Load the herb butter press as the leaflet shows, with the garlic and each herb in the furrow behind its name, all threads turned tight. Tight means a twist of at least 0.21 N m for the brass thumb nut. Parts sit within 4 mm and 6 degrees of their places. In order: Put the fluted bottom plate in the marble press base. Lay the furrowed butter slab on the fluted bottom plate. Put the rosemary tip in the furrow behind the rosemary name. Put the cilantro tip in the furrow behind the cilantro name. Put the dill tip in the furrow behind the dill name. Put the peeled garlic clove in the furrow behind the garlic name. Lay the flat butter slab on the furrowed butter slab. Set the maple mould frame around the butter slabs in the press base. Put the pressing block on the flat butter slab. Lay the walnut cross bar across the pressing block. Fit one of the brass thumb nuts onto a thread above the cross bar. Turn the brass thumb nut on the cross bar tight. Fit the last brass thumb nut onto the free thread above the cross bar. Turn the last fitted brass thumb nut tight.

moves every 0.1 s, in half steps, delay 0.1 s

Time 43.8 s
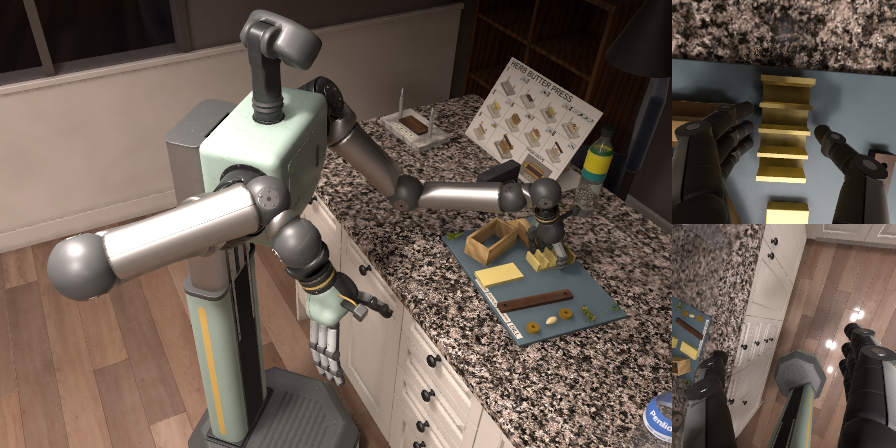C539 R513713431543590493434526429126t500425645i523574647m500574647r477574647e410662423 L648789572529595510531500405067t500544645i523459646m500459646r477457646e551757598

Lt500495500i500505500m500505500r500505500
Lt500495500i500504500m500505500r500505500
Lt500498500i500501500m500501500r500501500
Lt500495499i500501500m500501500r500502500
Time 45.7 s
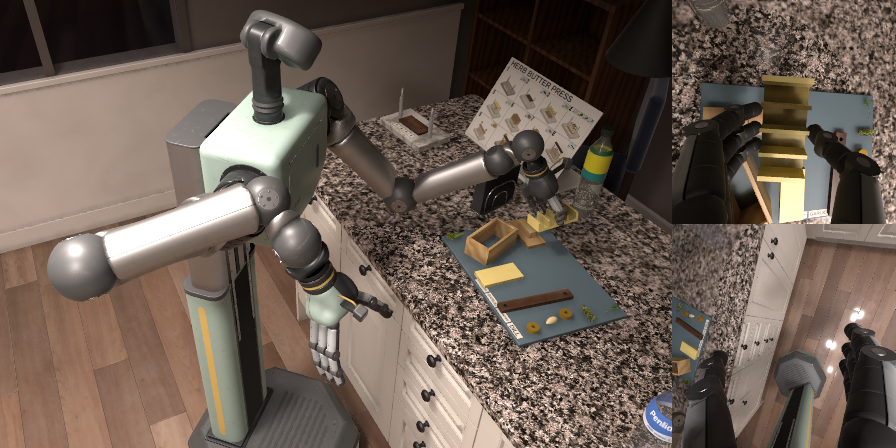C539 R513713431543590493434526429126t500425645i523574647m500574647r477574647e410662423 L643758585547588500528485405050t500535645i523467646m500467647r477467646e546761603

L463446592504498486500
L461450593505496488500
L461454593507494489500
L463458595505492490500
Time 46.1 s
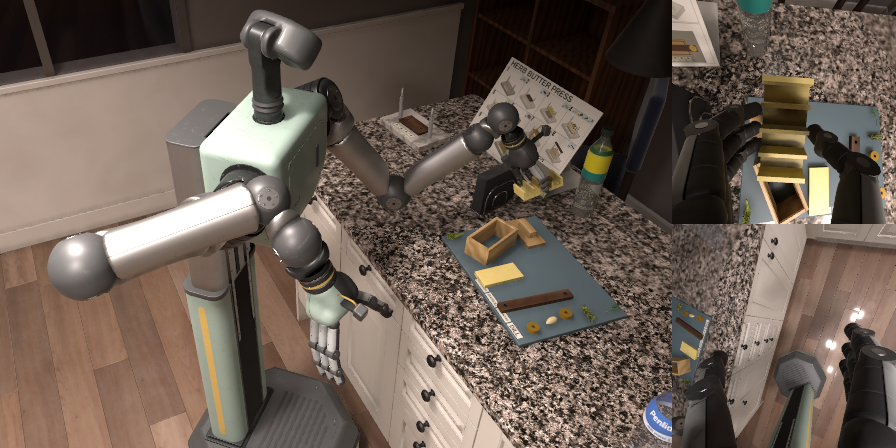C539 R513713431543590493434526429126t500425645i523574647m500574647r477574647e410662423 L636748603555584504528486405050t500535645i523467646m500467647r477467646e543764608

L461460599503490492500
L462466601502486493500e493502522
L462472601500484494500e494500524
L461476599499482496500e493500529
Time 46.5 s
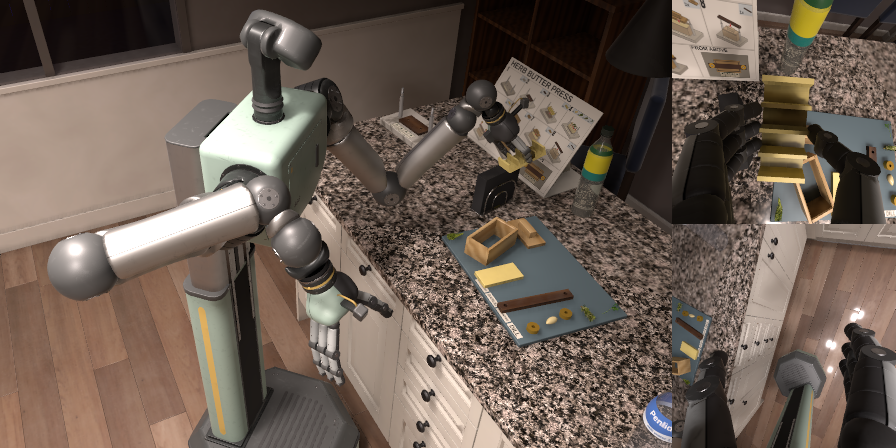C539 R513713431543590493434526429126t500425645i523574647m500574647r477574647e410662423 L628739626560579511536486408050t500535645i523467646m500467647r477467646e540765615

L463478595499482496500
L477488559500488497500
hold
L498498501
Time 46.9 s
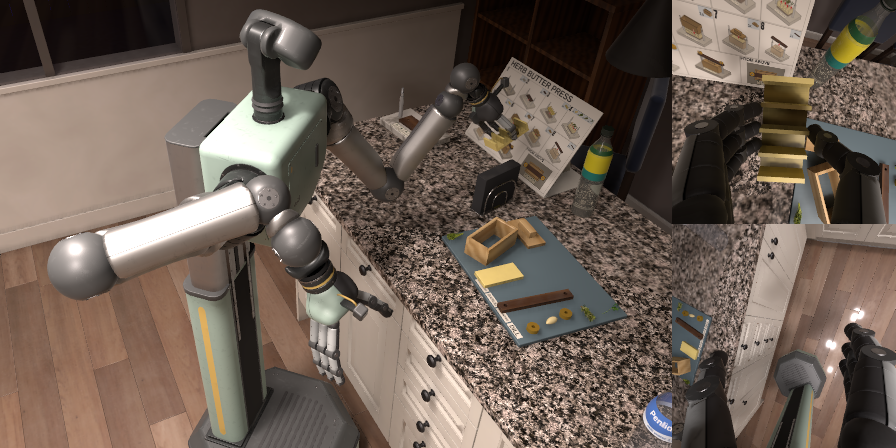C539 R513713431543590493434526429126t500425645i523574647m500574647r477574647e410662423 L622736642560578517544485412050t500535645i523467646m500467647r477467646e539765619

hold
hold
hold
hold
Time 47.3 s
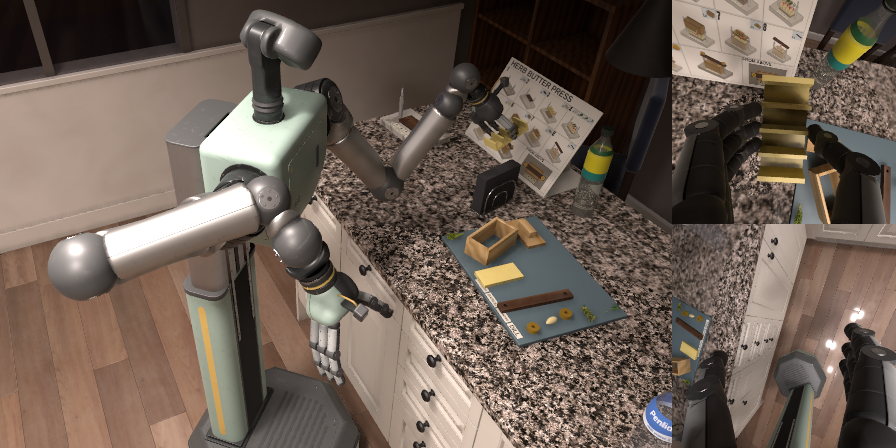C539 R513713431543590493434526429126t500425645i523574647m500574647r477574647e410662423 L622736642560578517544485412050t500535645i523467646m500467647r477467646e539765619

L497500500
hold
hold
hold
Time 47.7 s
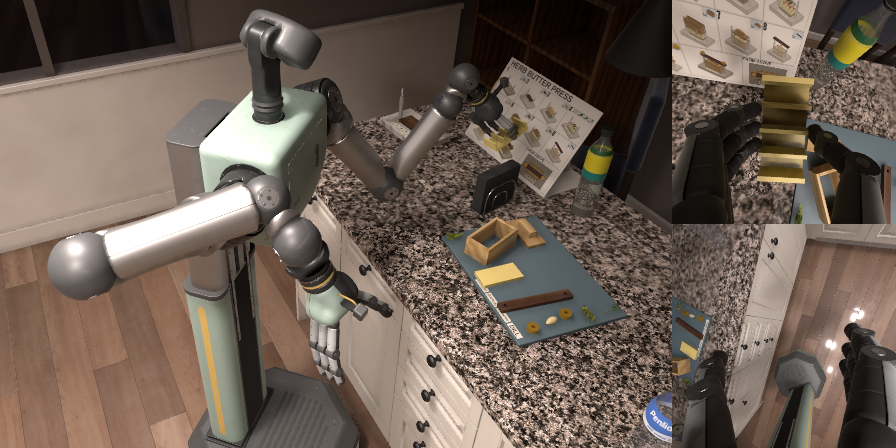C539 R513713431543590493434526429126t500425645i523574647m500574647r477574647e410662423 L622736642560578517544485412050t500535645i523467646m500467647r477467646e539765619

L480490544499490498500
L463484586499480498500
L458486604497476497500
L461492605496476498500
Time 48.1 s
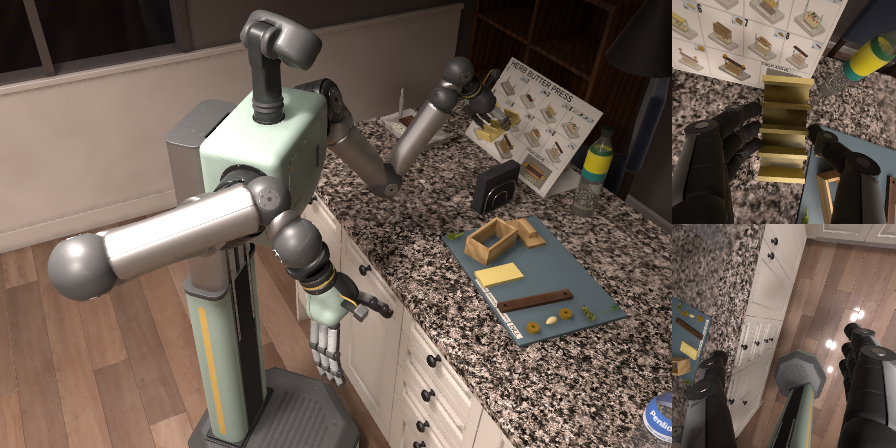C539 R513713431543590493434526429126t500425645i523574647m500574647r477574647e410662423 L617734654559578522553484417050t500535645i523467646m500467647r477467646e538764623

L462494603496474498500
L462496603495470497500
L459498603495468497500
L458500602492468499500
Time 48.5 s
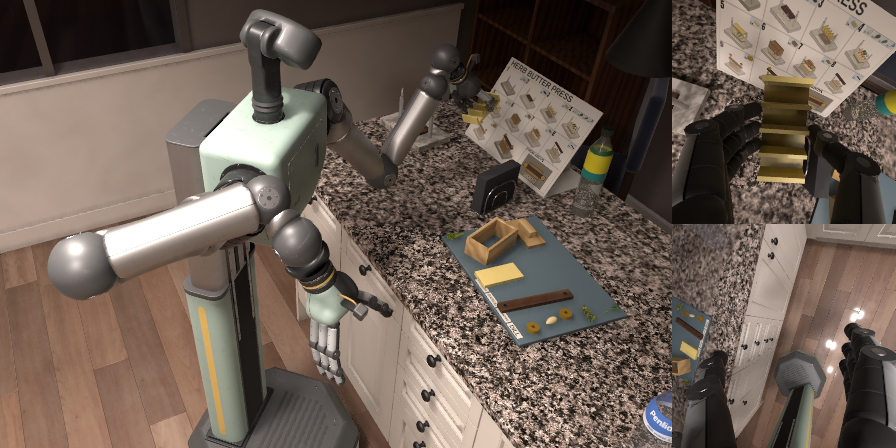C539 R513713431543590493434526429126t500425645i523574647m500574647r477574647e410662423 L609733677555578531568480430050t500535645i523467646m500467647r477467646e536763632

L455502599490468498500
L457504595487466498500
L459506588486464499500
L460508582486464499500
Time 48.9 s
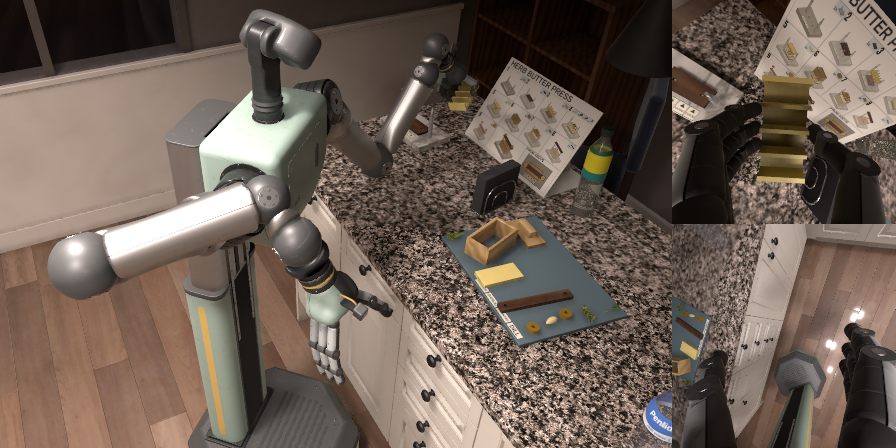C539 R513713431543590493434526429126t500425645i523574647m500574647r477574647e410662423 L599734701546581537585473455050t500535645i523467646m500467647r477467646e532759644

L460510573486466499500
L461510568486466499500
L463512561487466500500
L464514560486466502500
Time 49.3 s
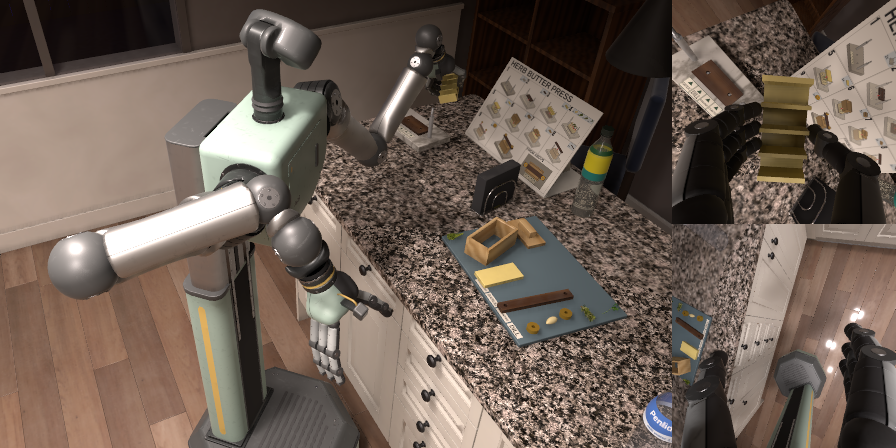C539 R513713431543590493434526429126t500425645i523574647m500574647r477574647e410662423 L592737714538584539592469478050t500535645i523467646m500467647r477467646e529757651

L465514554486466502500
L465514551486464502500
L468516549486466502500
L468516549488466502500
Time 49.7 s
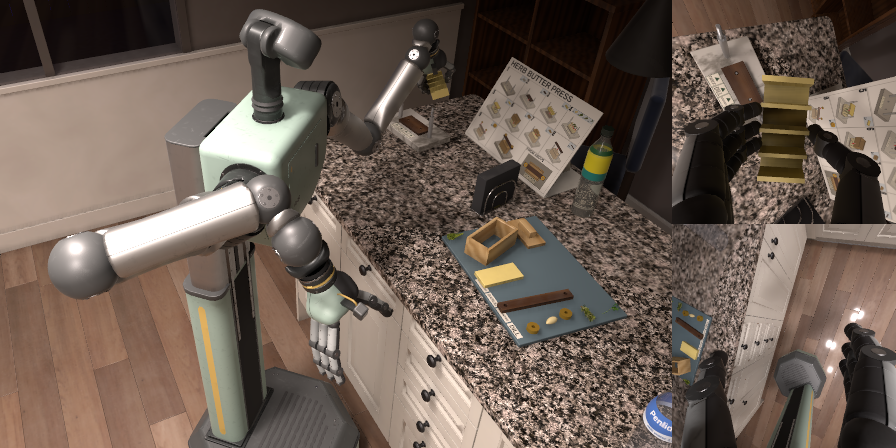C539 R513713431543590493434526429126t500425645i523574647m500574647r477574647e410662423 L584741726526589538595469506050t500535645i523467646m500467647r477467646e525752659

L466520550490464503500
L468526549488464505500
L470540544489466509500
L473558542490468513500
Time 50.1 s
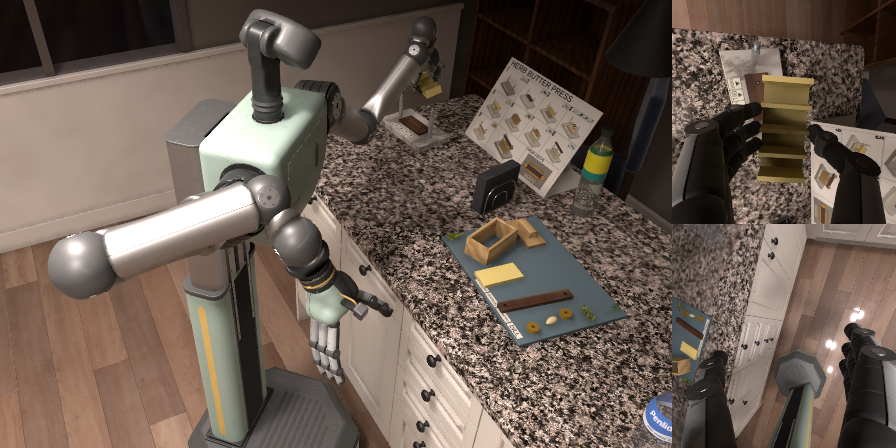C539 R513713431543590493434526429126t500425645i523574647m500574647r477574647e410662423 L578747737513593535591474534050t500535645i523467646m500467647r477467646e522747665

L481580530492476518500
L489596518491484521500
L495602507491492521500
L500598500493496519500
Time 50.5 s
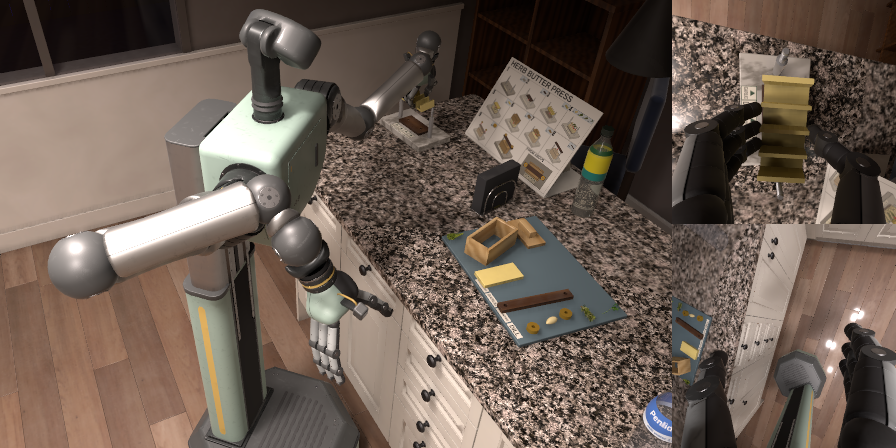C539 R513713432543590493434526429126t500425645i523574647m500574647r477574647e410662423 L574766743494596529586490550050t500535645i523467646m500467647r477467646e520745668

L500576497495498515500
L499546498498498510500
L497522500
hold
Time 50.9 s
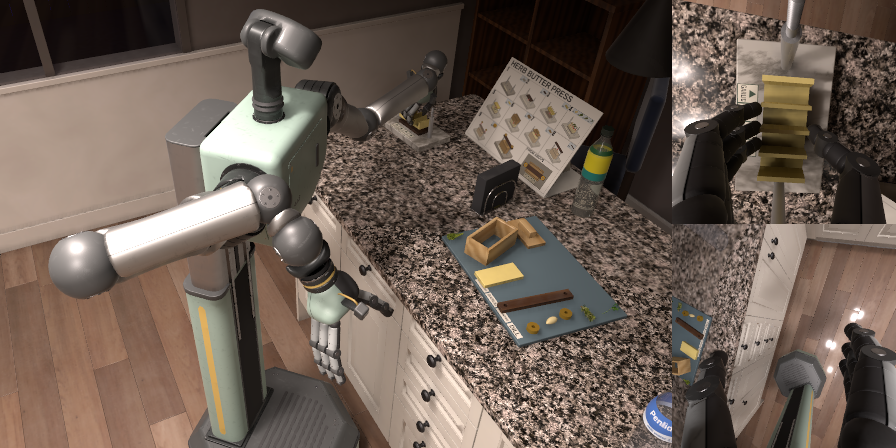C539 R513713432543590493434526429126t500425645i523574647m500574647r477574647e410662423 L574781743483595525586501552050t500535645i523467646m500467647r477467646e522745667

L497496497500500500500
hold
hold
hold
hold
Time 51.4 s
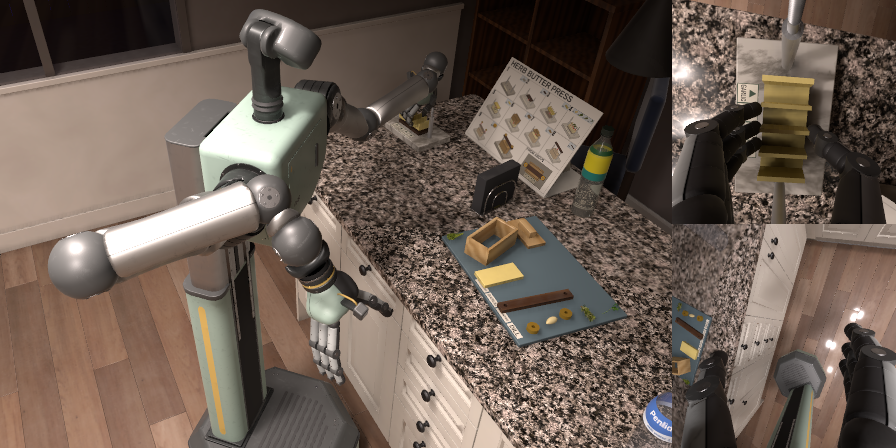C539 R513713432543590493434526429126t500425645i523574647m500574647r477574647e410662423 L574781743483595525586501552050t500535645i523467646m500467647r477467646e523745667

hold
L497494497
hold
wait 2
L499500498
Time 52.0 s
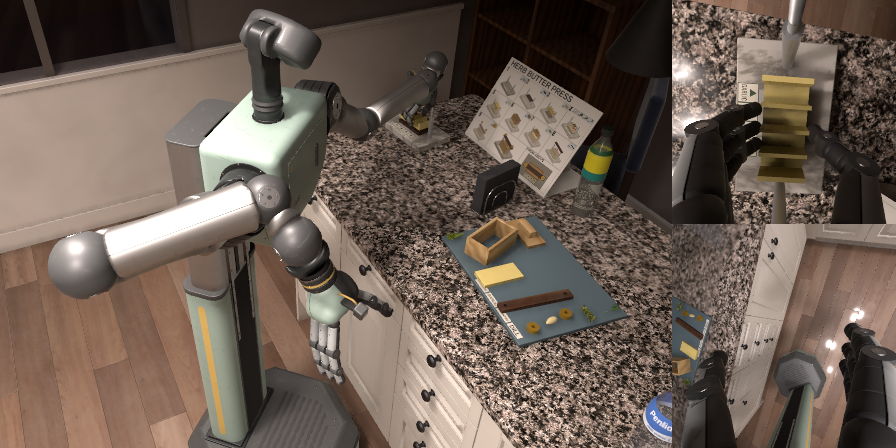C539 R513713431543590493434526429126t500425645i523574647m500574647r477574647e410662423 L574781743483595525586501552050t500535645i523467646m500467647r477467646e522745667

L499504498500500503500
L499508498
L499506498501500502500
L497508497
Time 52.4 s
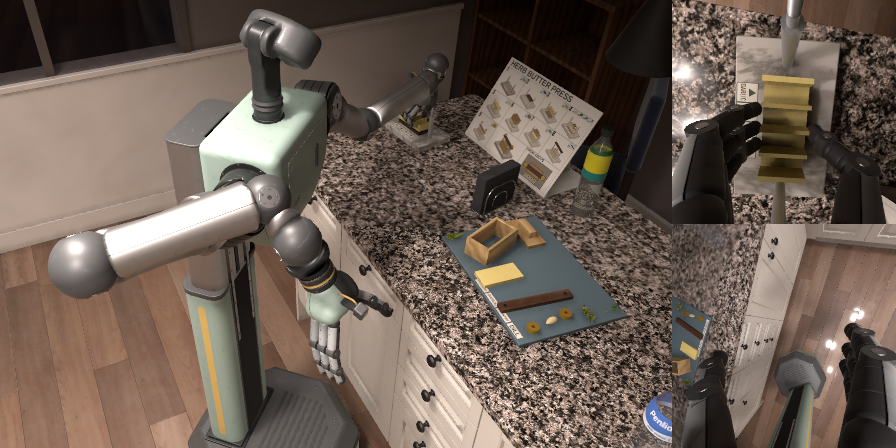C539 R513713432543590493434526429126t500425645i523574647m500574647r477574647e410662423 L574782743482595525586503552050t500535645i523467646m500467647r477467646e523745667

L496508498
L496506498
L499498498
L499496498
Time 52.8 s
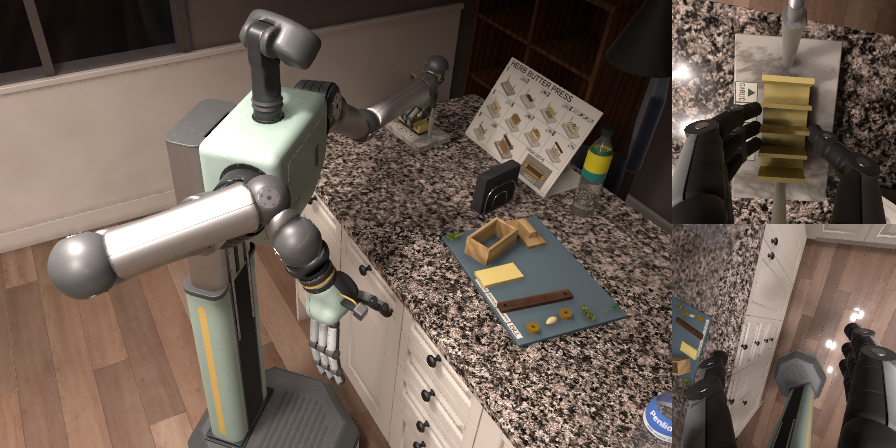C539 R513713431543590493434526429126t500425645i523574647m500574647r477574647e410662423 L574784742482595526586502552050t500535645i523467646m500467647r477468646e523746667

L497498500
hold
hold
Li500503499r500502500
Lt500495499m500503499
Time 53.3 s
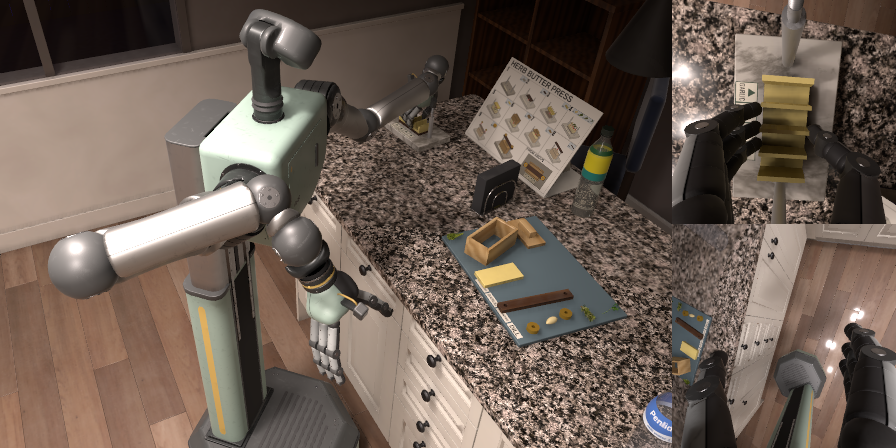C539 R513713431543590493434526429126t500425645i523574647m500574647r477574647e410662423 L574783742482595526586503552050t500535645i523467646m500467647r477467646e523746667

Lt500498500i500501500m500501500r500501500
Lt500501500i500499500m500499500r500500499
Lr500499500
Lt500501500i500499500m500499500
Lt500501500i500499500m500499500r500499500
Lt500503500i500497500m500497500r500497500
Lt500507500i500494500m500494500r500494500
Lt500506500
Lt500504500
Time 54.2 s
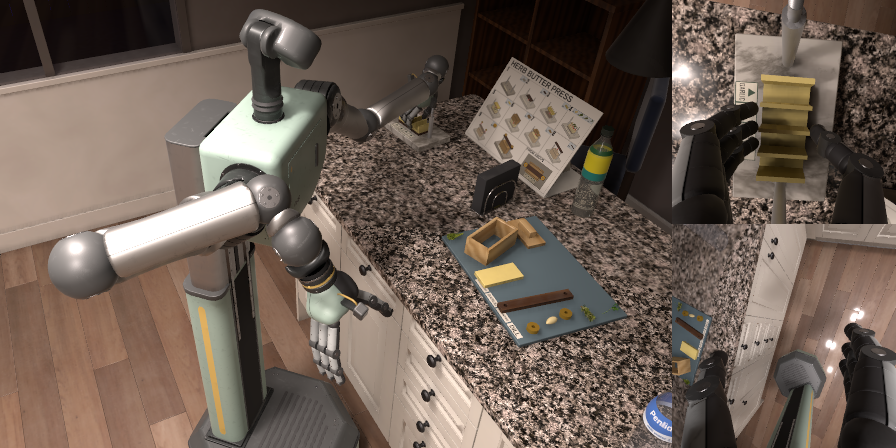C539 R513713431543590493434526429126t500425645i523574647m500574647r477574647e410662423 L574784742482595526586503552060t500540645i523462646m500462647r477462646e523746667

Lt500501500
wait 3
L497496500
L497486500
L496474498
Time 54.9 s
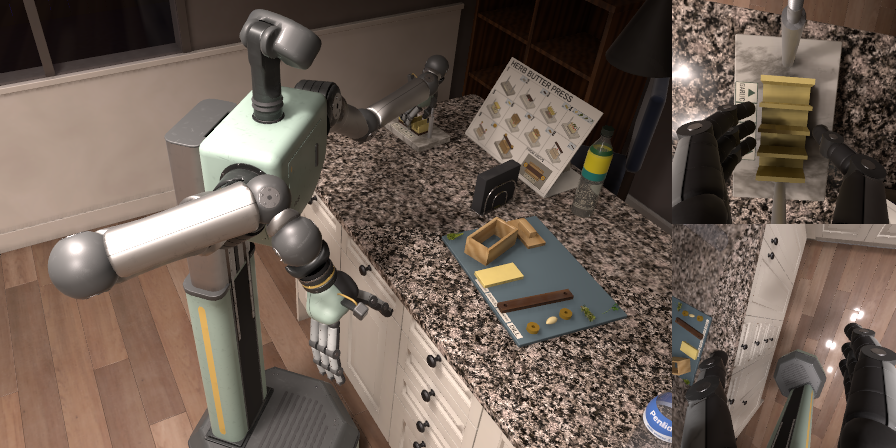C539 R513713431543590493434526429126t500425645i523574647m500574647r477574647e410662423 L574783742482595526586503552065t500542645i523460646m500460647r477460646e523745667

L497460497
L499452498
L497458500
L497470500
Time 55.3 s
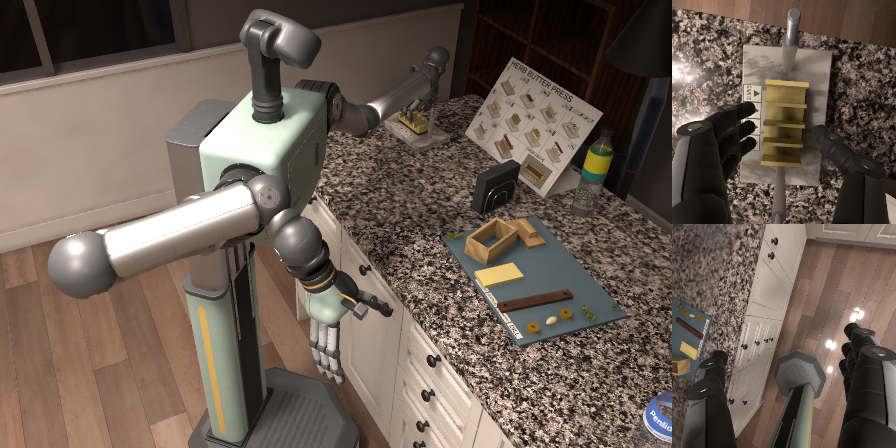C539 R513713431543590493434526429126t500425645i523574647m500574647r477574647e410662423 L574775742482595526586502552065t500542645i523460646m500460647r477460646e523743669

L497484500
L497494500
hold
hold
Li500499500r500499500
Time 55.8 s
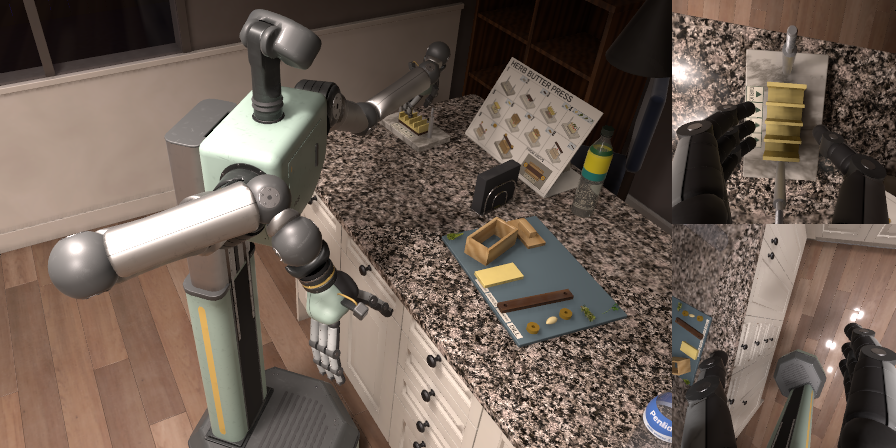C539 R513713432543590493434526429126t500425645i523574647m500574647r477574647e410662423 L574772743482595526586503552065t500542645i523460646m500460647r477460646e523742670

Lt500505502i500490501m500495502r500490502
Lt500512503i500471500m500484502r500471500
Lt500526502i500456494m500474501r500456494
Lt500529498i500455486m500473498r500453484
Lt500521497i500472488r500472488
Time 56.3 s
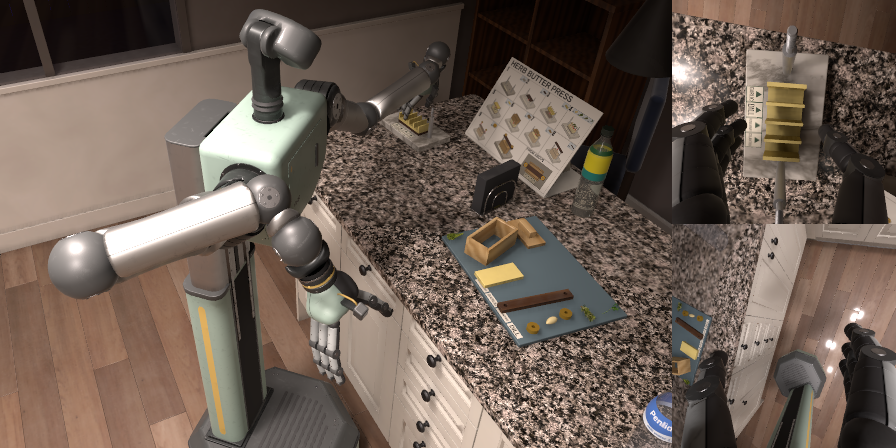C539 R513713431543590493434526429126t500425645i523574647m500574647r477574647e410662423 L574772742482595526586503552102t500559648i523425645m500439649r477424645e523742670

Lt500512497i500484490m500491498r500486491
Li500491493r500490492
Li500492494
L499494498t500497500m500502500
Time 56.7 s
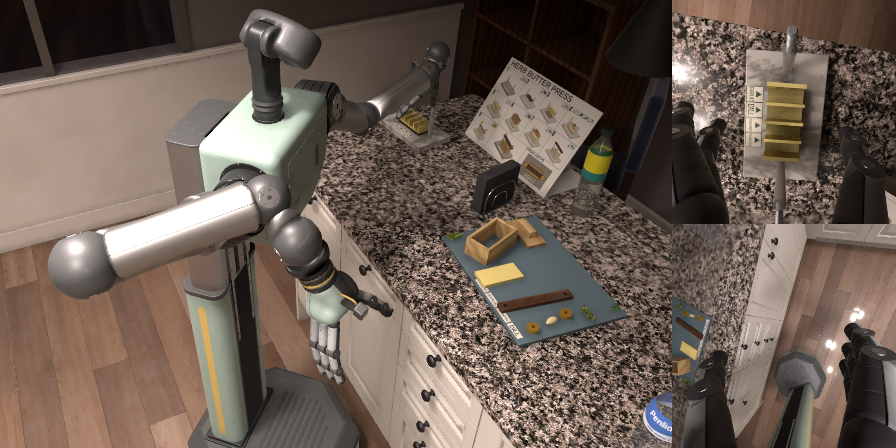C539 R513713431543590493434526429126t500425645i523574647m500574647r477574647e410662423 L574772742482595526586503552126t500575645i523402632m500426646r477401632e523742670

L496482498503500495500t500492500m500506500
L496466498505502488500t500490500m500509500
L496448498506504479500t500489500m500510500
L496430498508504472500t500491500m500510500
